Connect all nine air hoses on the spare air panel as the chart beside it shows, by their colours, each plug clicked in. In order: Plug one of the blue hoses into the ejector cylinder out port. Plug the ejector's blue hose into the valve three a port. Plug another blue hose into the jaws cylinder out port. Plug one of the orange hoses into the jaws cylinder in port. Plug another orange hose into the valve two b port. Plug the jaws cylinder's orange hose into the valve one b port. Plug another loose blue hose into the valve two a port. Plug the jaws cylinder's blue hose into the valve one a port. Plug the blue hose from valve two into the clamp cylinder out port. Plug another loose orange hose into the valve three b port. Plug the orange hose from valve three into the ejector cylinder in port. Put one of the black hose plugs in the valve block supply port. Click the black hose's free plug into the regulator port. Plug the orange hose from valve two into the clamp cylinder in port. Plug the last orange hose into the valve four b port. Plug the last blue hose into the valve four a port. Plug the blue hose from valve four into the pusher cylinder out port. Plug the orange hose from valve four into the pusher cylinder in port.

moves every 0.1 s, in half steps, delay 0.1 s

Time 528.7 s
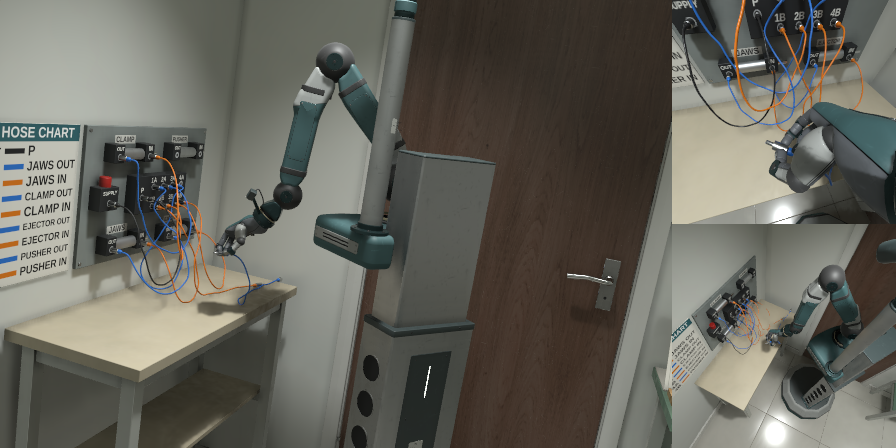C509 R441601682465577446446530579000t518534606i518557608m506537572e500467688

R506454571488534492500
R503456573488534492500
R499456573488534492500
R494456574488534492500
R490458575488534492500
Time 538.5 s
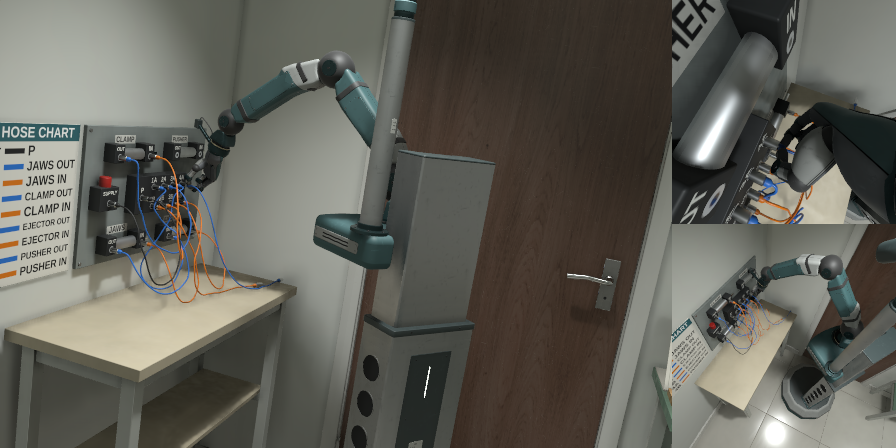C509 R400572743439570463527562574000t518536606i520556608m507545563e496473707

Ri501490494
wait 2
Rt501507496i502493496
Rt500502499i500497499
Rt500499500i500501500
Rt500497500i499503500
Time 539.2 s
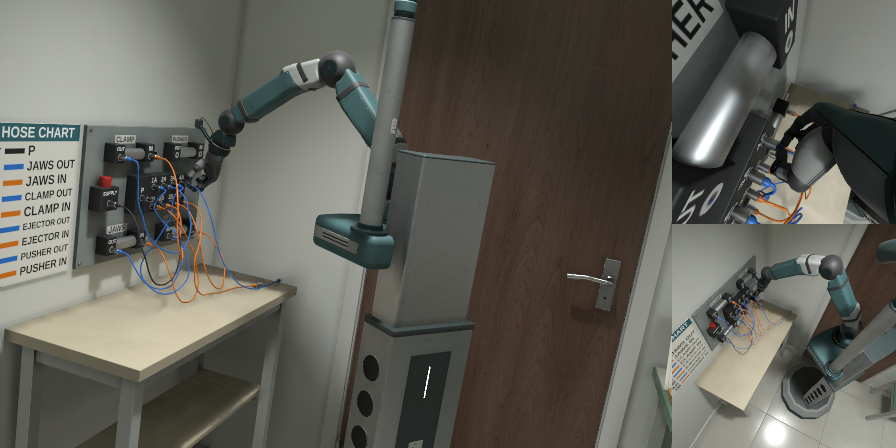C509 R400572743439570463527562574000t518535606i519556608m507545563e496473707

Rt500495500i499506500
Rt500491500i499510499m500499505
Rt500495501i499507500m500500506
Rt500498500m500500506
Rm500500506
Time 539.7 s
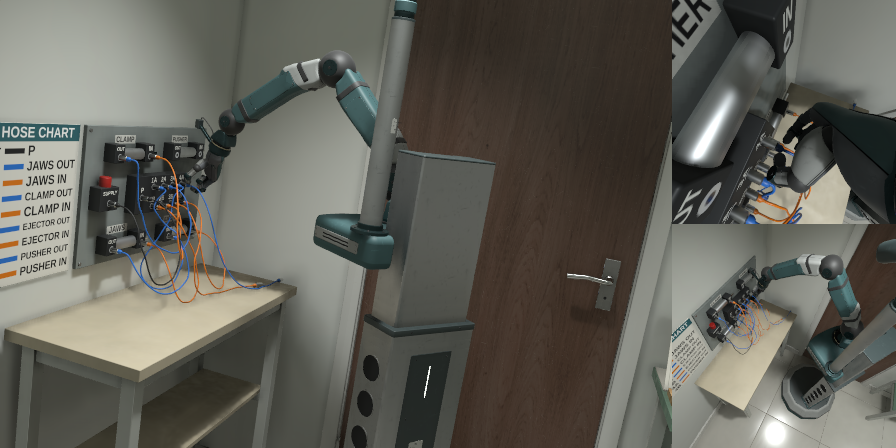C509 R401572743439570463527562574012t518528607i518565608m507544568e497473707

hold
R502498501m500499504
R509490505500502500500
R518482510
R530484517500506500500
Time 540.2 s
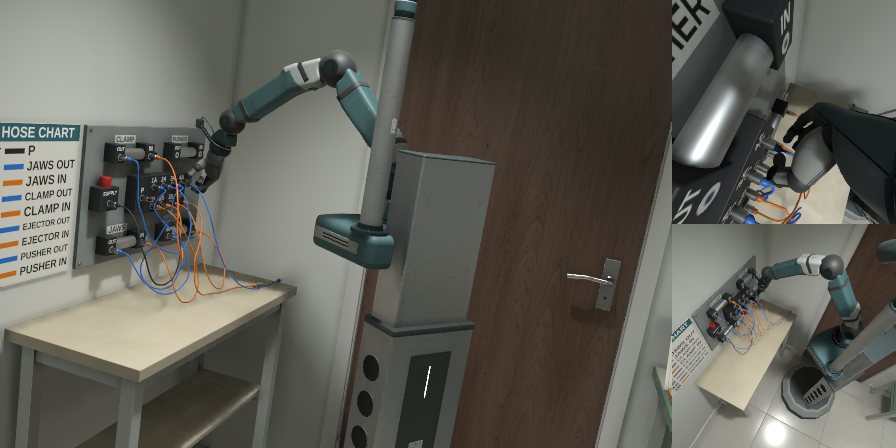C509 R402570744439570464528562573011t518528606i517565608m507543574e498472707

R542492525500506500500
R551510532506496500500
R556526536513482500500
R549530531517474499500
R542528527519470500500
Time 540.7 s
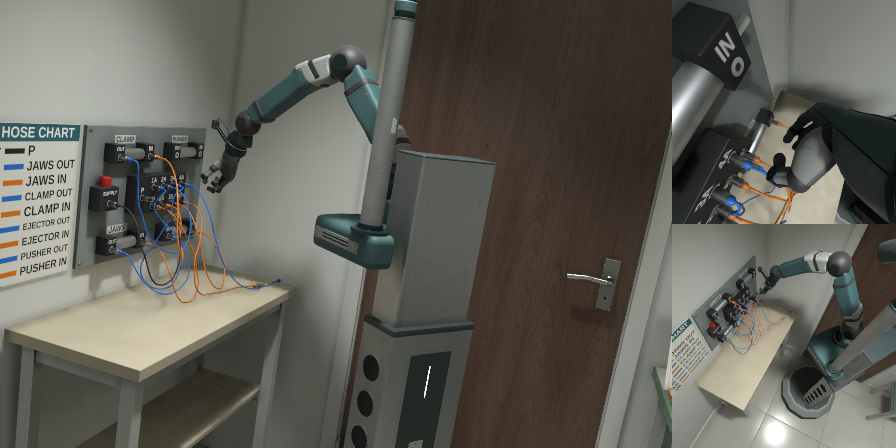C509 R414572751441573465523557579011t518528606i517565608m507543574e504468709

R538528525522470499500
R536526525520470498500
R534526524520470496500
R535528522522470497500
R535528522522470497500
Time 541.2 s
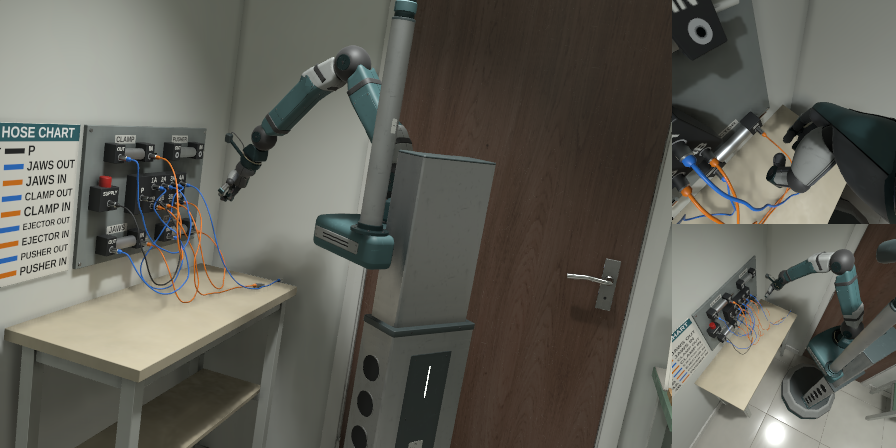C509 R424580757453581464499540592011t518528606i517565608m507543574e506468712

R535528522523472495500
R533528522521472494500
R533528520522472492500
R532528519523472493500
R533528520523474493500
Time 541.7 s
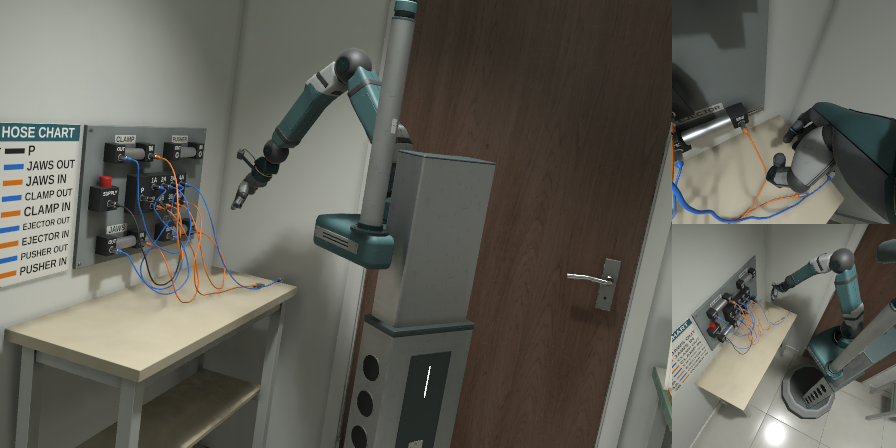C509 R434588763467590471474521594011t518528606i517565608m507543574e507470716

R532528519523474493500
R532528517524474491500
R532528517524474491500
R530528517524474491500
R530530517523476489500
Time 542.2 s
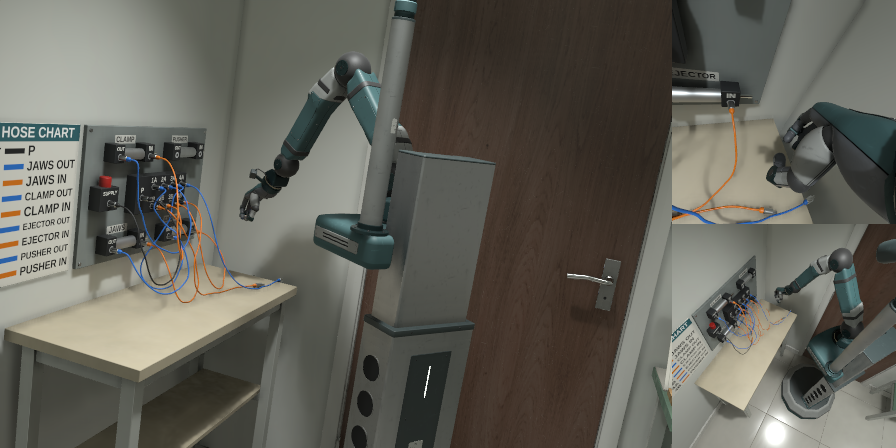C509 R443596768479597486451502587011t518528606i517565608m507543574e507472720

R530530517523476489500
R530530517525476489500
R530530517525476487500
R530530517525476487500
R530532517525476487500
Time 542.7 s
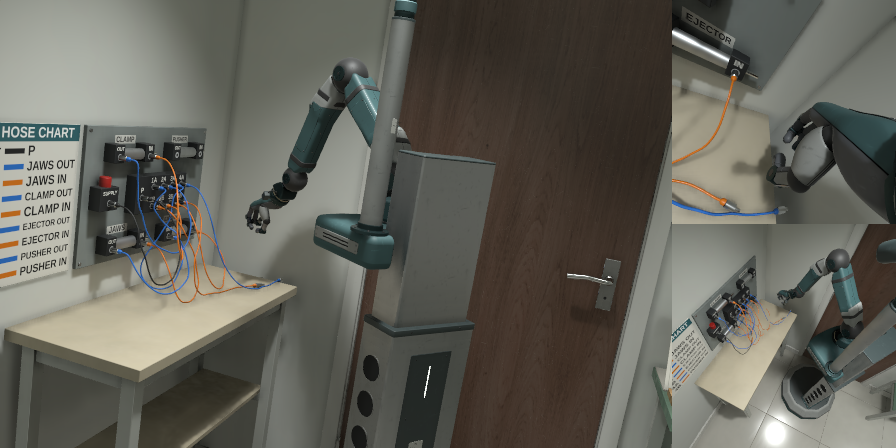C509 R452605774492599505432490572011t518528606i517565608m507543574e505477726

R528532516526476486500
R529532514526478486500
R529532514526478486500
R529532514524478485500
R529534514524480485500
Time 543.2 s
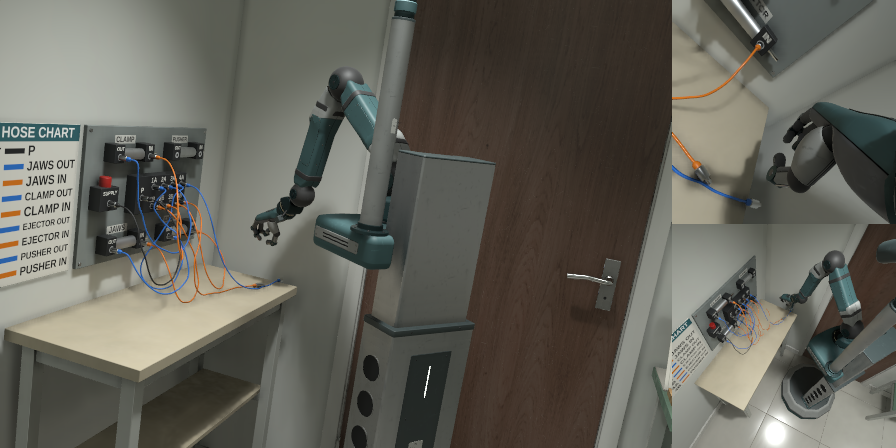C509 R460614778501596529416485552011t518528606i517565608m507543574e503483732

R529534514525480483500
R527534513527480484500
R527534513527480484500
R527536513525482483500
R525538513522484484500
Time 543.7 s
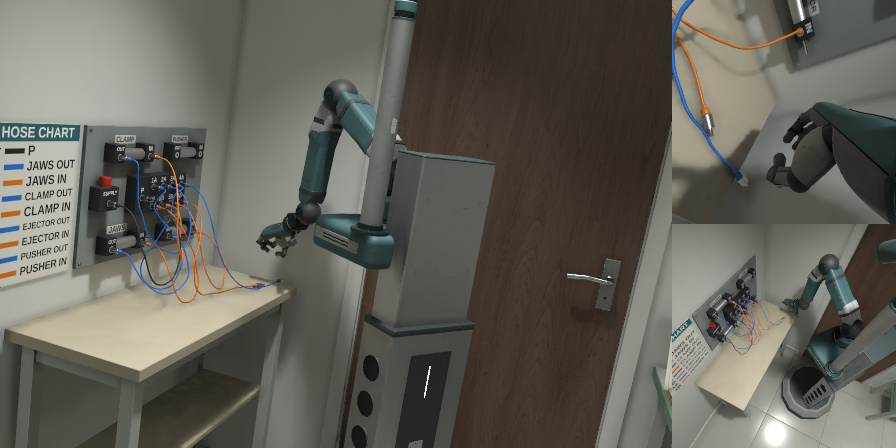C509 R468623783508585552406489532011t518528606i517565608m507543574e501493739

R521538511514492490500
R520538511506498496500
R513524506503500499500
hold
hold
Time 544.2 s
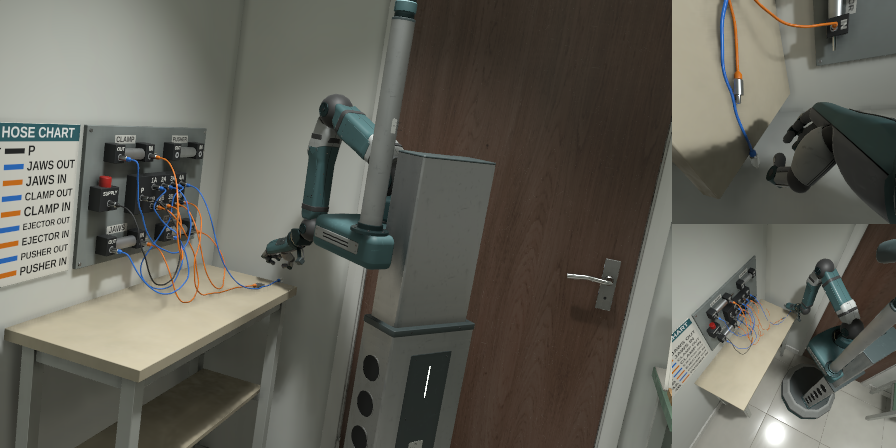C509 R472631786510579560404493526011t518528606i517565608m507543574e500501744

hold
hold
hold
R501514509496502499500
R504530520491506497500
R507542530489508494500
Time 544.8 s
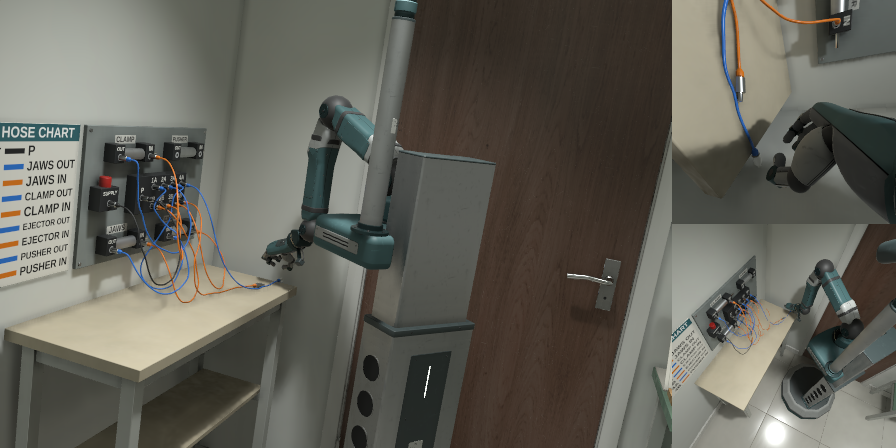C509 R473634788513581557404495528011t518528606i517565608m507543574e500503745

R508548532489508494500
R506544525491506495500
R505534516496504499500
R504524508
R501518504
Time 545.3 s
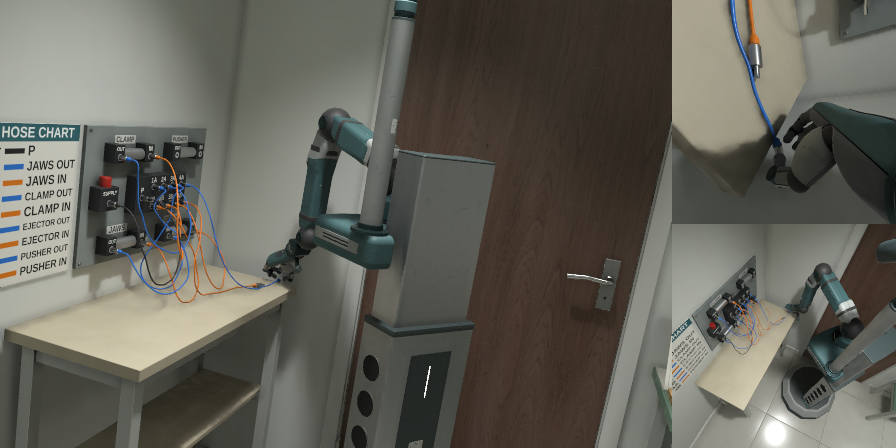C509 R474645793518584552406500533011t518528606i517565608m507543574e501511750

R501510503
R499502502500500500500
R500500500
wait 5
R498498499t500505500i501495500
R499498497
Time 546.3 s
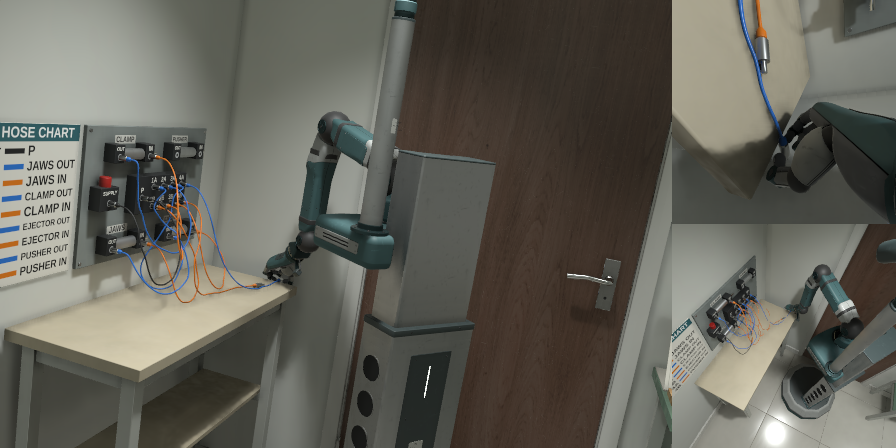C509 R475646794518584552406500533011t518528606i517565608m507543574e500513750

Ri501495500
Ri501495500
Rt500501500i500495500
Rt500498500i500499499
Rt500503498i500496497m500500499
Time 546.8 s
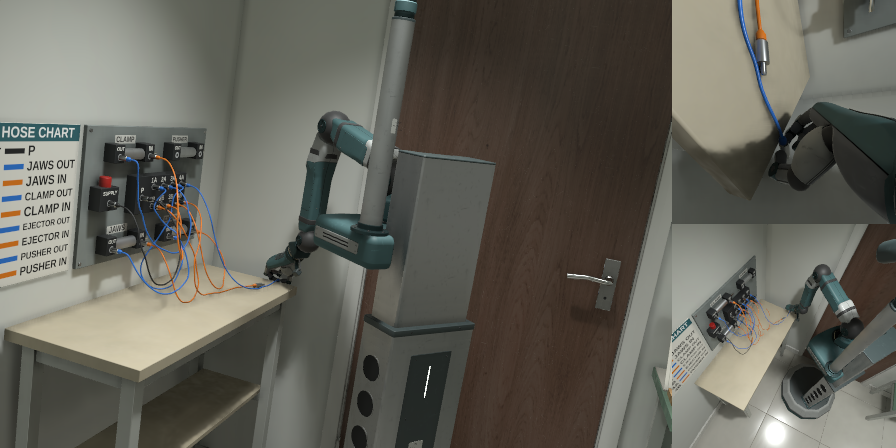C509 R474646793518584552406500533003t518533607i518558609m507543574e500512750

Rt501509495i502491494m500500497
Rt501514493i502488493
Rt501512494m500500497
Rt501513494i502487494m500500497
Rm500500497
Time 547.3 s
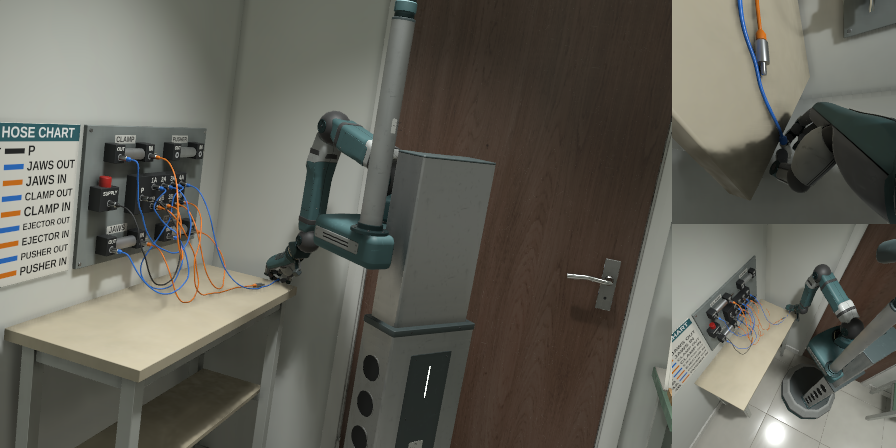C509 R474646793518584552406500533000t518535605i519557607m507543571e500513750

Ri502487493m500500497
Rm500500497
hold
Rt503511495i500487491m499496500
Rm499497502
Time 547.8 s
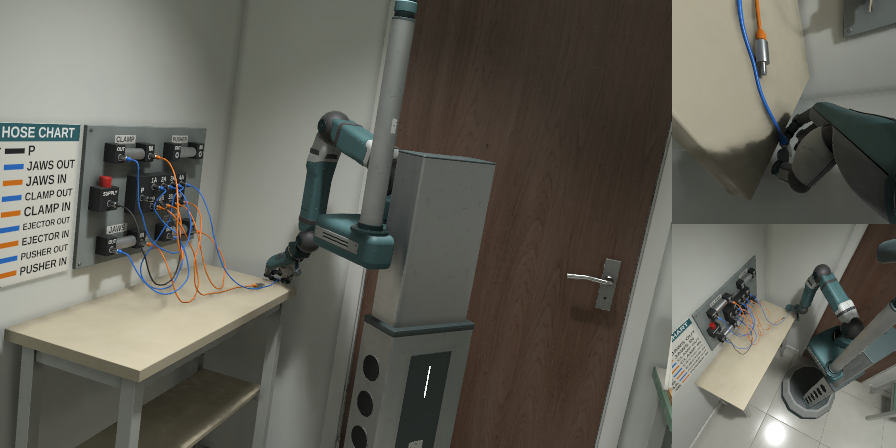C509 R474646793518584552406500533000t516536604i521556608m507543566e500513750

R500500500m499497502
Rm500498503
Rm500498503
Rm500498503
Rm500498503
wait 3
Rt502507497i500491495m500499502
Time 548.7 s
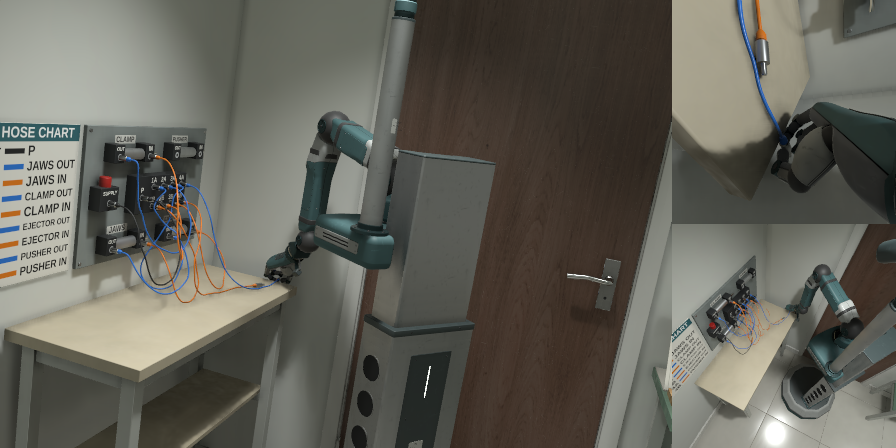C509 R474646793518584552406500533000t517536604i521556608m506537573e500513750

Rt500502499i500498499m500500501
Rt500499500i500501500m500500499
Rt500496500i500503500
Rt500493500i500507499m500501499
Rt500492501i499507499m500504501
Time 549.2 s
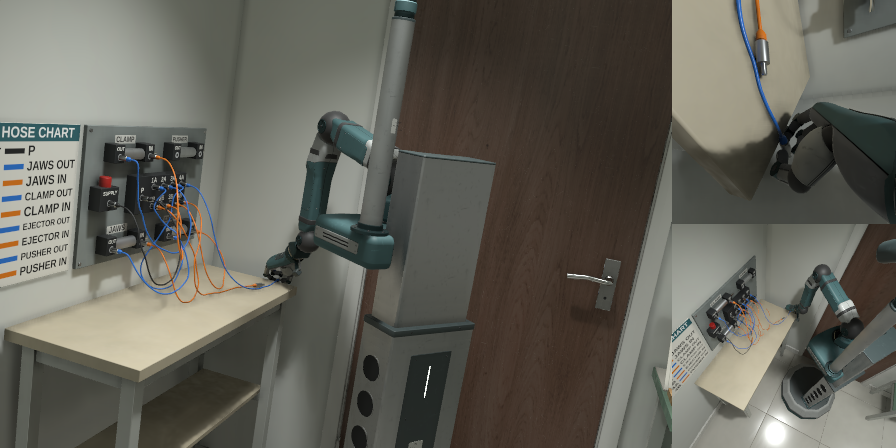C509 R474646793518584552406500533000t517533605i521559609m506536572e500513750

Rt501496501i498505499m500505501
Rt501500502i498501500m500505502
Ri498500500
Ri499499500m500502501
Rt500501500
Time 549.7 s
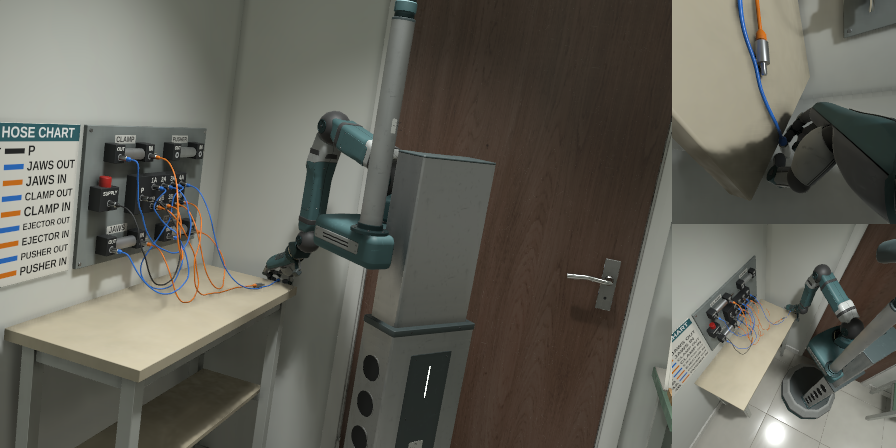C509 R474646793518584552406500533010t518529607i518565608m506543574e500513750

R499498496
R500496494
R500494494500498500500
R500496494
R501498496
hold
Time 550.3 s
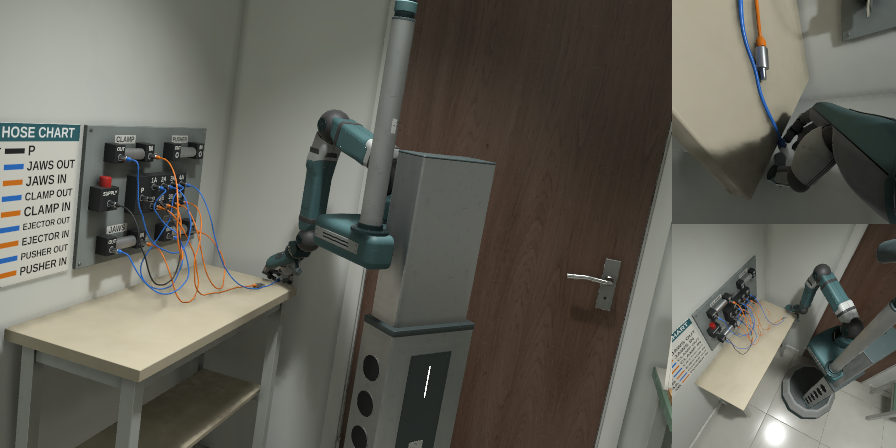C509 R474645792517584552405500532010t518529607i518565608m506543574e500511749

R500500500
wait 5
Rt500504500i500495500
hold
Rt500504500i500495500
R500502500i501495500
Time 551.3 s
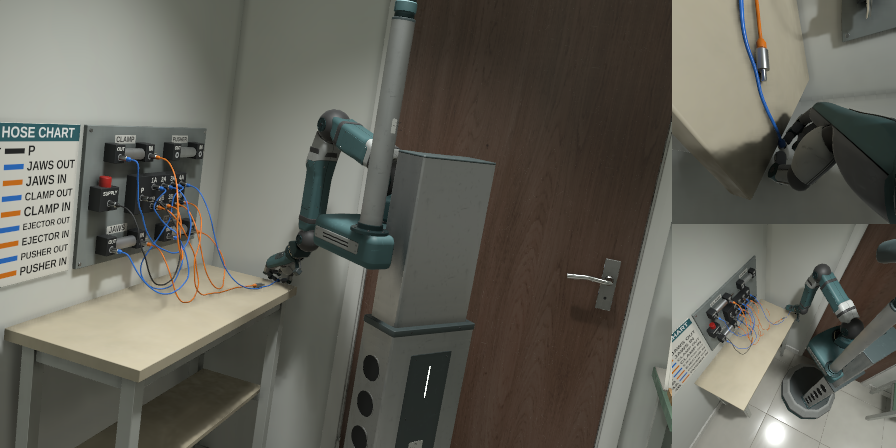C509 R474645792517584552405500532004t518533607i518560608m506543574e500511749

Rt500502500i501495500
Rt500500498i500497498m500500499
Rt501506496i501493495m500500497
Rt502512493i503488492
Rt502513494m500500497
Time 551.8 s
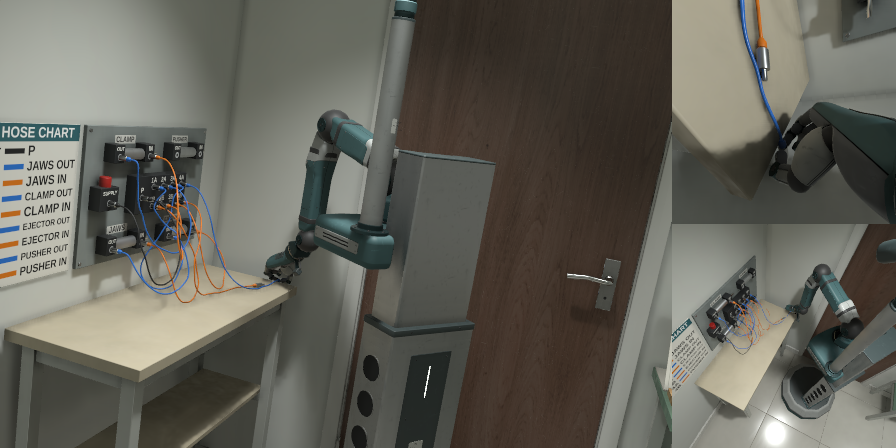C509 R474645792517584552405500532002t518534605i520558608m506543572e500512749

Rt502514493i501486492m500500497
R504510493i496488494m500500497
Rm500500497
Ri501486492m500500497
hold
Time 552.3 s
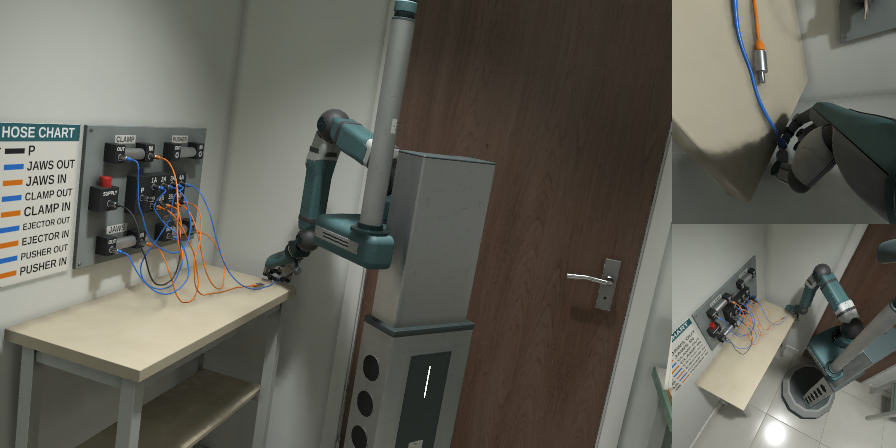C509 R474645792517584552405499532000t517535605i521557608m506543568e500511749

Ri501486491m500496501
Rt502513493m500497502
Rm500497502
Rt501513493m500497503
hold
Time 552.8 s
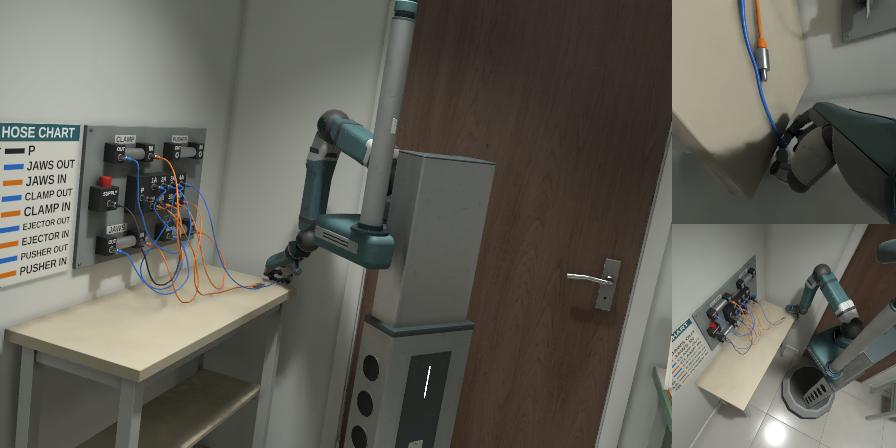C509 R474645792517584552405500532000t517535605i520557608m506539569e500512749

Rm500498503
hold
hold
hold
hold
R499488497
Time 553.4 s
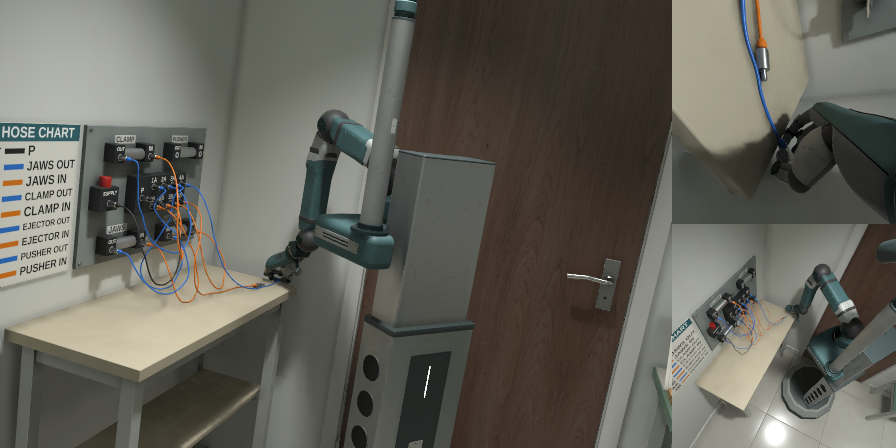C509 R474645792517584552405500532000t517535605i520557608m506537572e500512749

R496474492500498500500
R491456484501496498500
R484444473501492498500
R475432460501482492500
R470424450503474484500
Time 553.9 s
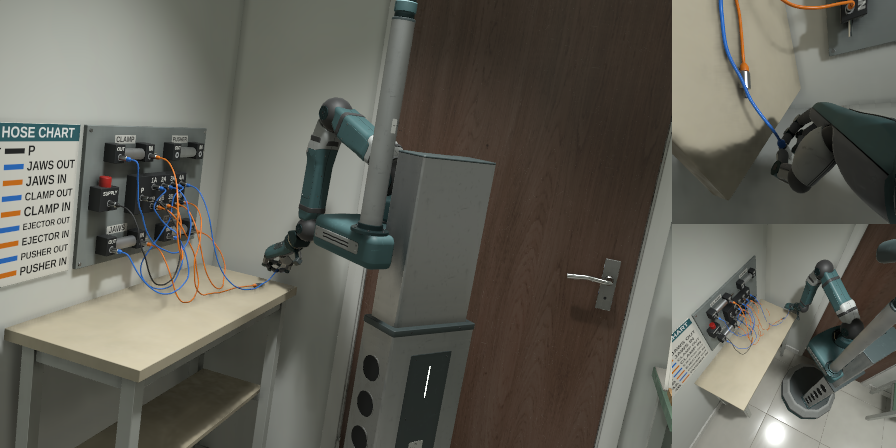C509 R471632786516583553403502525000t517535605i520557608m506537572e500499743

R465424446504470482500
R463430446504468482500
R463432446504468480500
R462434443504466482500
R460436442504466482500
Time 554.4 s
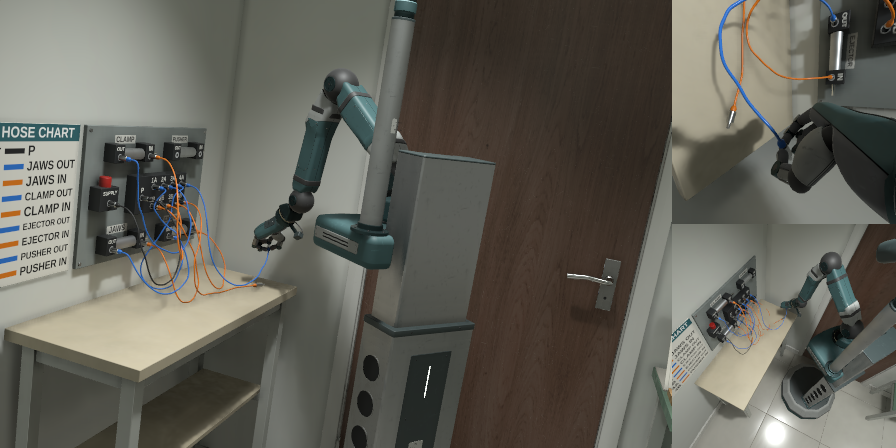C509 R462614773512578561401517498000t516535605i520557608m506537572e501483729

R460436444504466482500
R460438444505466485500
R460440444505466485500
R458440444505466485500
R457440446505466485500
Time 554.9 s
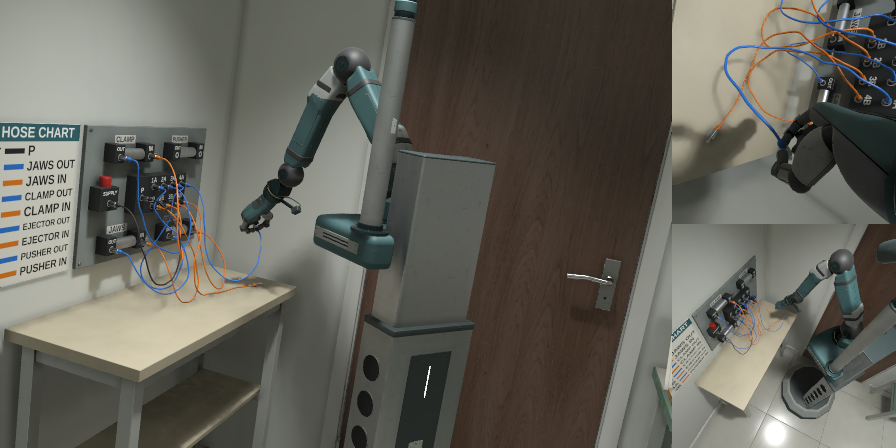C509 R451597758503574568411533469000t516535605i520557608m506537572e506469713

R455442445505466485500
R455442445504466487500
R453442446506466487500
R452442448506466487500
R450442447506466487500
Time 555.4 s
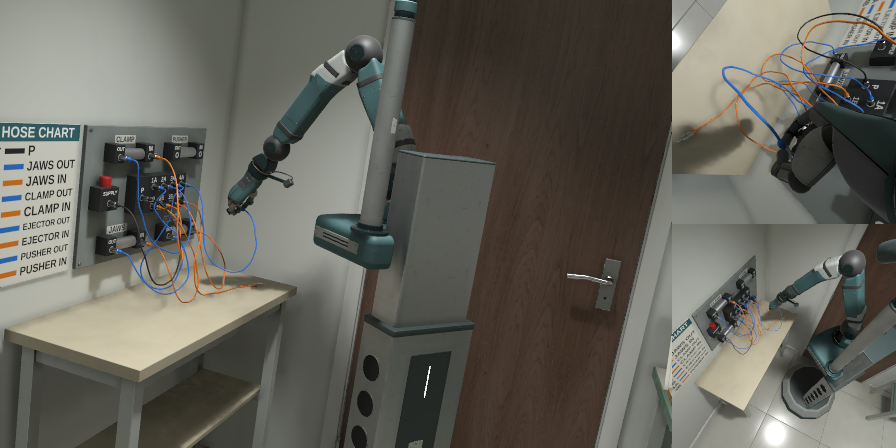C509 R437579742489569571433547443000t516535605i520557608m506537572e513461699

R448444449506466487500
R443444449506466487500
R441444451508466488500
R436446453508464488500
R430448457508466488500
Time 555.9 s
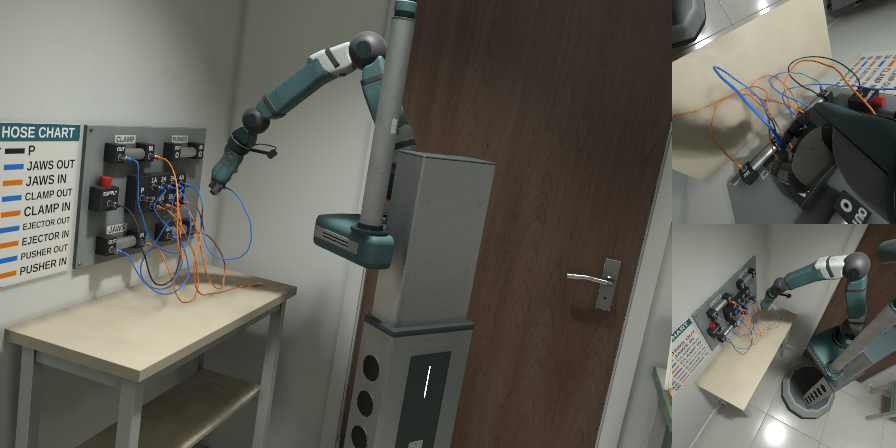C509 R423565730475567570458558430000t516535605i520557608m506537572e514460694

R422452468506470489500
R419460477505476491500
R430474489504484495500
R449488500
R473496504
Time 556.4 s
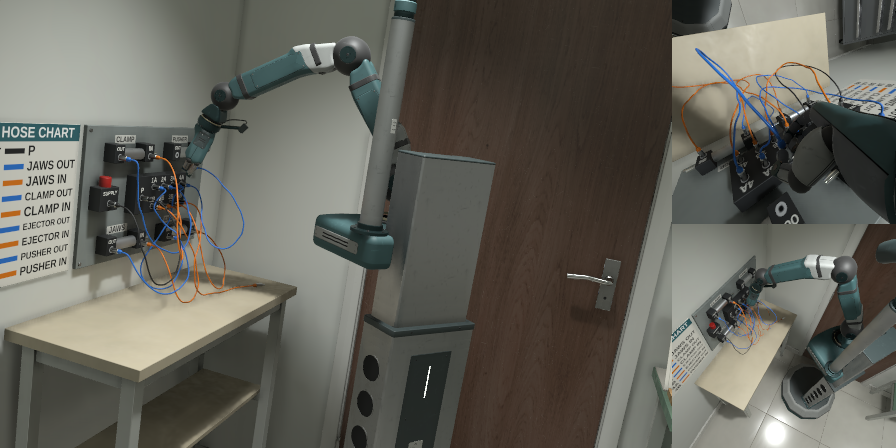C509 R402554724465566567479564426000t516535605i520557608m506537572e503465693

R493498502
hold
hold
hold
hold
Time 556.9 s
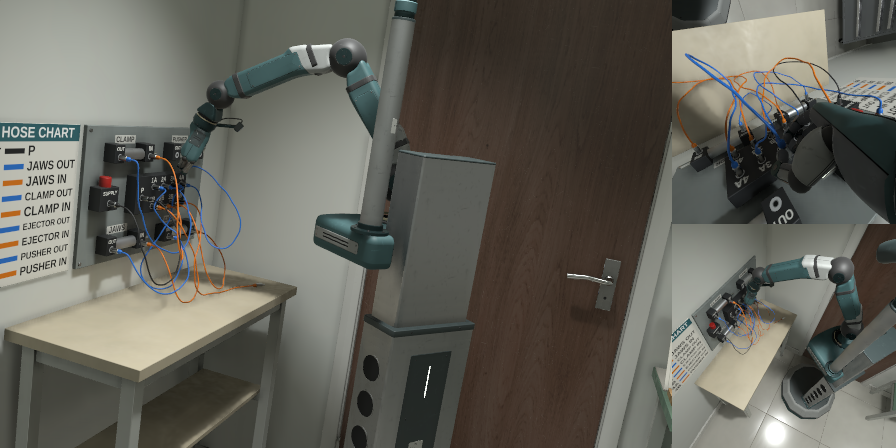C509 R401554724465566567479564426000t516535605i520557608m506537572e502466693

hold
hold
hold
hold
hold
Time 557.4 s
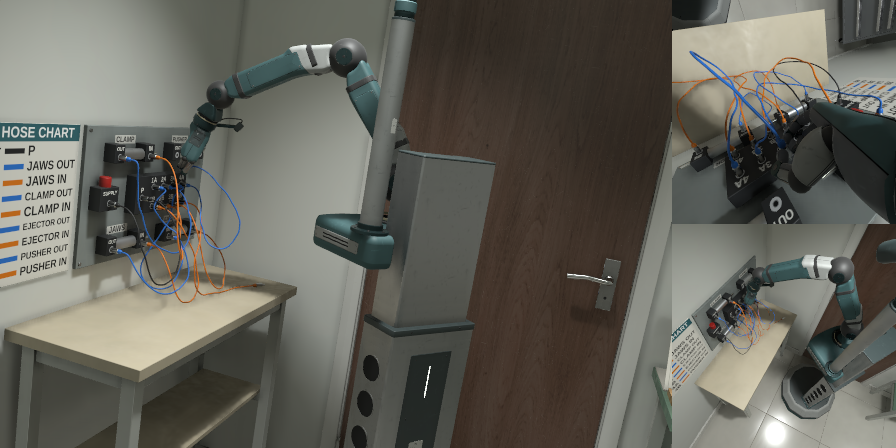C509 R401554724465566567479564426000t516535605i520557608m506537572e502466693

hold
hold
R496492518499506502500
R492486537497514503500
R489482551497518503500
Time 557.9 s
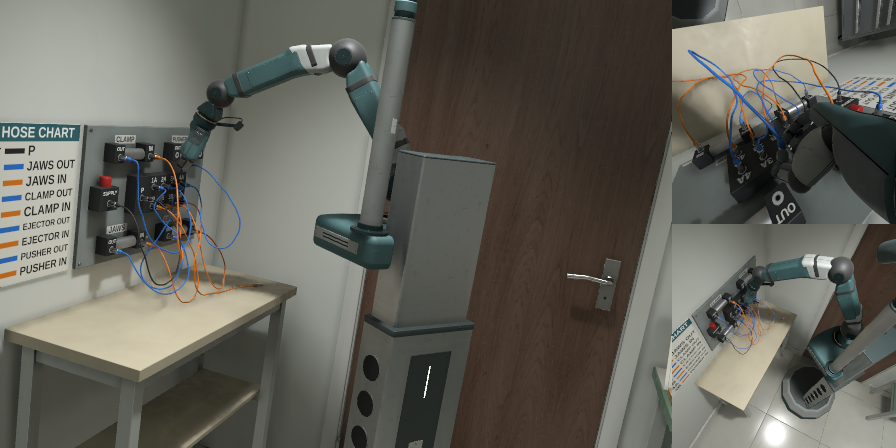C509 R400553728467566568474563427000t516535605i520557608m506537572e501466694

R488480555497518503500
R487488540499512504500
R486494523499506502500
R487496513
R492500506
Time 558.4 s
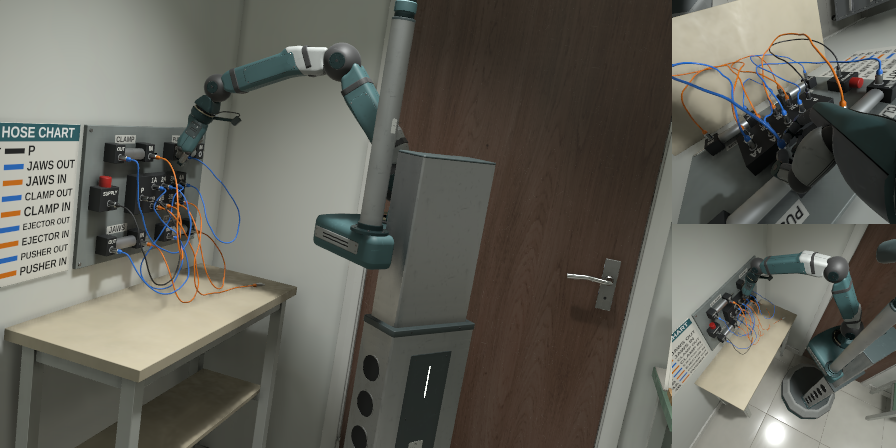C509 R397550737473567570466561428000t516535605i520557608m506537572e498469698

R494500504
R497500503
R497500503
R495500503
hold
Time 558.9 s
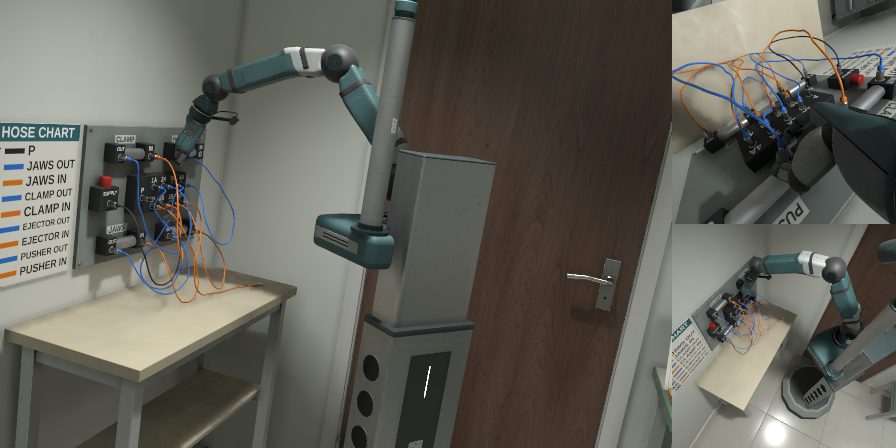C509 R396550738473566570466561428000t516535605i520557608m506537572e497470698

hold
hold
R503500499
R508500496
R507502498
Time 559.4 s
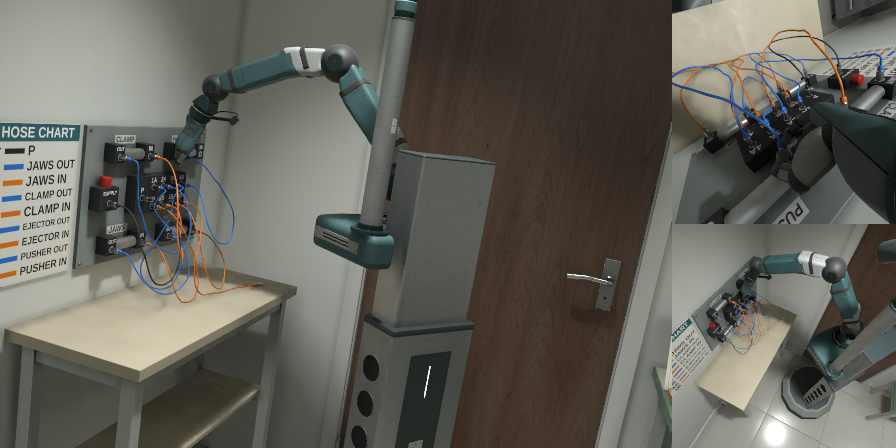C509 R396550737473566570466561428000t516535605i520557608m506537572e498469698

R503504503
R499502504
R495500503
R495500503
R492500504
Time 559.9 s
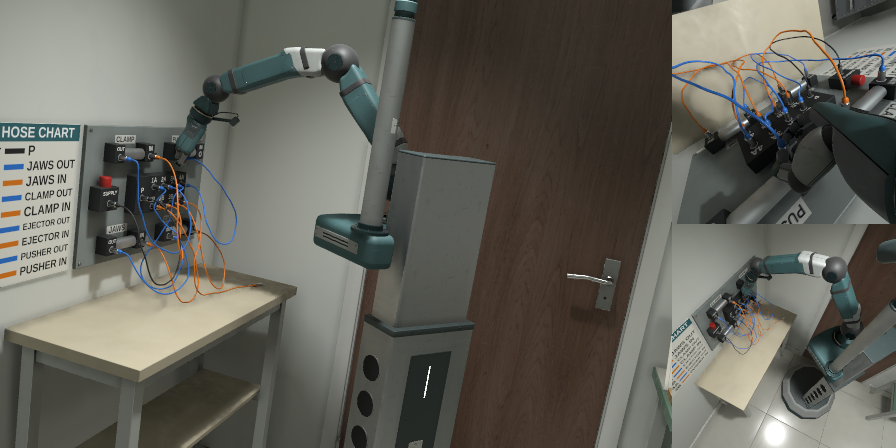C509 R396551738473566570466561428000t517535605i520557608m506537572e498470698

hold
hold
hold
R500500500
R504500499
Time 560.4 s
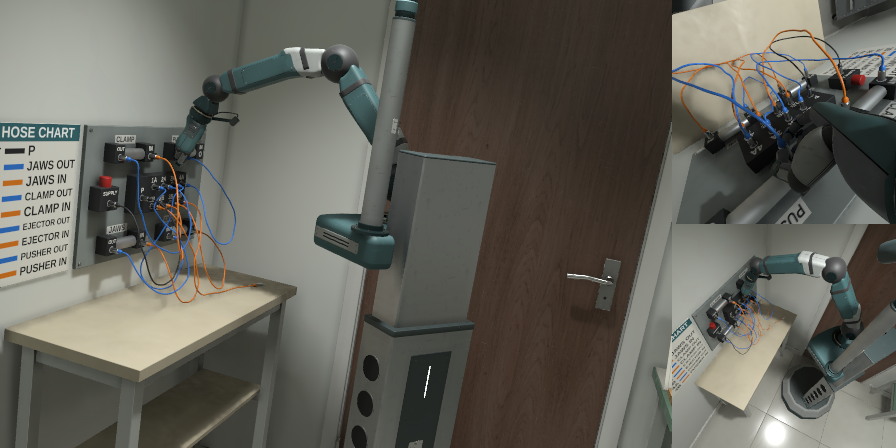C509 R396550738473566570466561428000t517535605i520557608m506537572e498470698

R505498497
R501494498
R496496499
R493500502
R495500503
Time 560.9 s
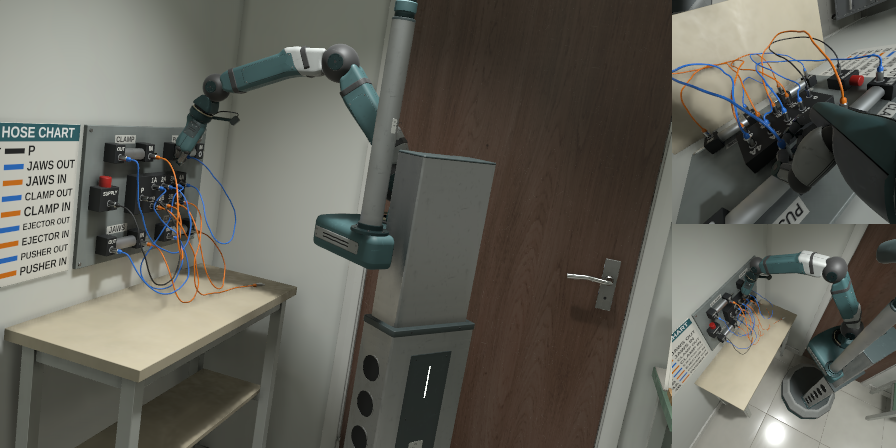C509 R396550738473566570466561428000t516535605i520557608m506537572e498470698

R495498503
hold
hold
R497500501
hold
Rt501503500i499497499m500506502
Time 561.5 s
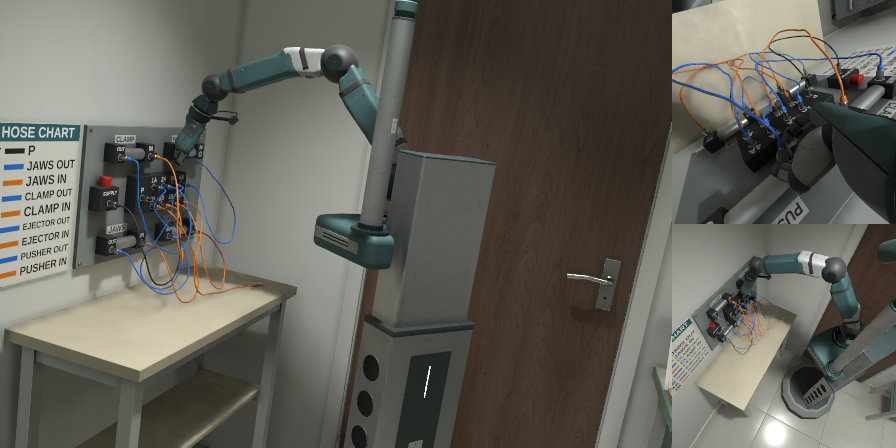C509 R396550738473566570466561428000t516535605i520557608m506537572e497470698

Rt503510496i501489494m500505501
R496498501t503518491i502483489m500503499
R492500504t503521488i503480486m500500497
R490500505m500500497
R488500504i503480486m500500497
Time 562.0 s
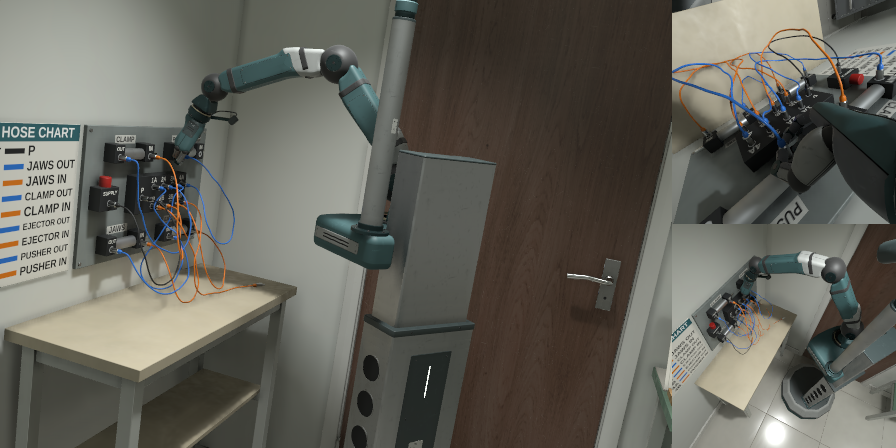C509 R395550738473566570466561428000t517536605i519558608m506542571e496471698

R488500504m500500497
R488498504m500500497
hold
R493496502m500500497
R497496501
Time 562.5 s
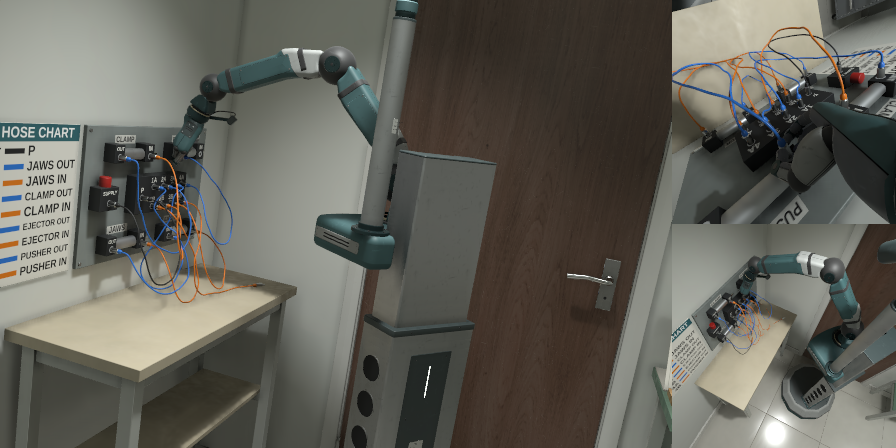C509 R394550738473566570467561428000t517536605i519558608m506542567e496471698

hold
R497498501m500501498
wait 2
Rt501510495i502489494
R500498500t501500500i500499500m500499501
Rt500498500i500502500
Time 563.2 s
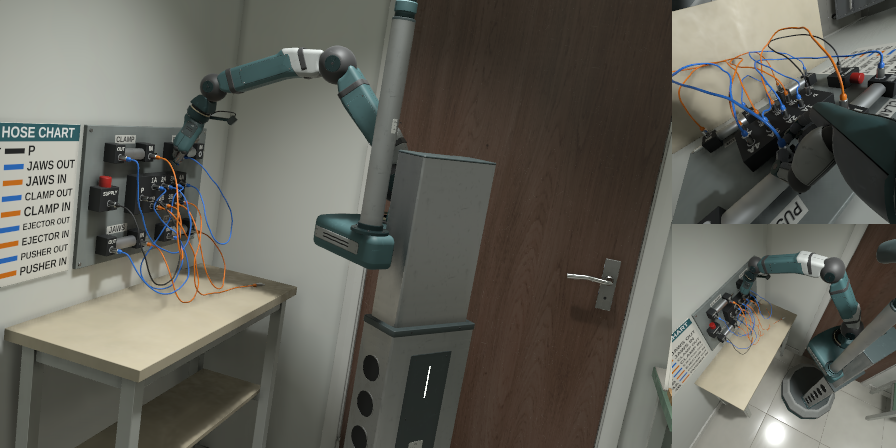C509 R395550738473566570466561428000t517535606i519558609m506542564e496471698

Rt500496500i499504500
R504502499
R512502496
R515500492t500500501i500502499m500501503
R513500494m500501506
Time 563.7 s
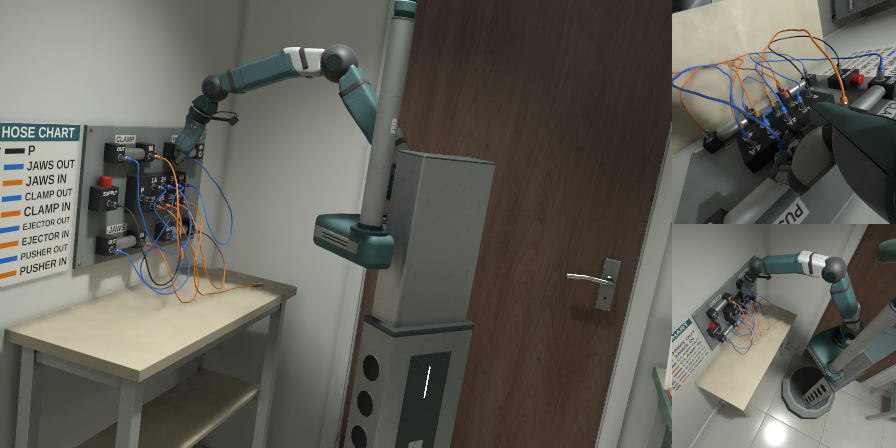C509 R396550737473566570466561428006t517531606i518562608m506542565e498469698

R508500496m500500506
Rt501500500m500501506
hold
hold
R502502501t500505500i500495500m500501502
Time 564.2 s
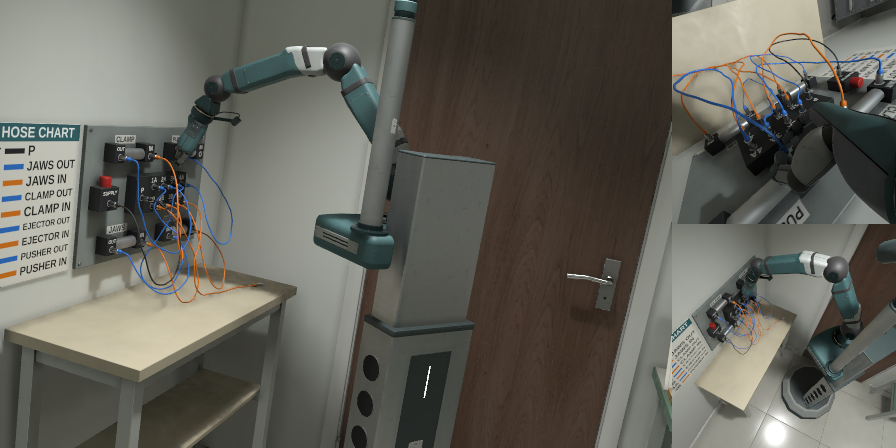C509 R397550737473566570466561428007t518532606i518563608m506543573e499469697

R503502499
Ri500495500m500500501
Rt500497500i500495500
R500500500i500495500
R497498501t500500499i500499499
